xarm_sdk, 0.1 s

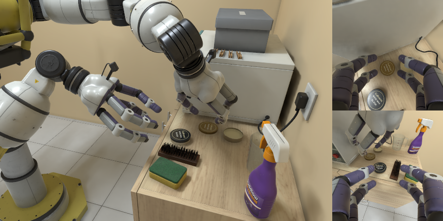R 787 56 94, 83 24 -51, 34 -93 11, 84, tips 29 -55 235, 29 55 235, -29 54 235, -29 -55 234. L 945 229 94, 15 57 -81, 96 -26 0, 70, tips 29 48 235, 29 -47 235, -29 -48 235, -29 48 235. Camera 1096 -485 501, -36 79 -51, 91 42 1
right.set_servo_cartesian([786.7, 56.0, 93.8, 168.2, -58.7, 30.1])
right.set_gripper_position(355)
right.move_thumb(29.5, -54.9, 234.6)
right.move_index(29.5, 54.9, 234.8)
right.move_middle(-29.5, 54.4, 234.8)
right.move_ring(-29.5, -54.5, 234.3)
left.set_servo_cartesian([945.2, 228.7, 94.5, 180.0, -36.1, 74.8])
left.set_gripper_position(294)
left.move_thumb(29.5, 48.0, 234.6)
left.move_index(29.5, -47.3, 234.6)
left.move_middle(-29.5, -47.6, 234.7)
left.move_ring(-29.5, 47.7, 234.7)

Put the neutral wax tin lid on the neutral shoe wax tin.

right.set_servo_cartesian([786.6, 56.1, 93.7, 168.2, -58.7, 29.6])
right.set_gripper_position(354)
right.move_thumb(29.5, -54.5, 234.5)
right.move_index(29.5, 54.3, 234.7)
right.move_middle(-29.5, 54.1, 234.6)
right.move_ring(-29.5, -54.3, 234.2)
left.set_servo_cartesian([945.2, 228.8, 83.5, 180.0, -36.0, 74.8])
left.set_gripper_position(273)
left.move_thumb(29.5, 47.0, 234.6)
left.move_index(29.5, -46.3, 234.7)
left.move_middle(-29.5, -46.6, 234.7)
left.move_ring(-29.5, 46.7, 234.7)
